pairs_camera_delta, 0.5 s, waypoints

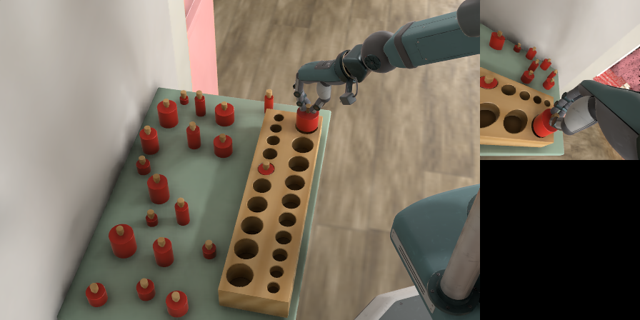R 147 -116 1356, -6 62 78, -79 -50 34, 4, tips 16 36 124, 25 55 125, 7 56 125. Base. Camera 1062, -2 -66 -75

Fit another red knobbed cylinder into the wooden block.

position x=+0 y=+19 z=+22 rotation rx=+0.1 ry=+0.1 rz=+0.3 grip=-4 thumb thumb_x=+2 thumb_y=+12 thumb_z=-4 index index_x=-2 index_y=-7 index_z=-3 middle middle_x=+0 middle_y=-5 middle_z=-2 | base forward=+0 left=+0 turn_left=+0.0
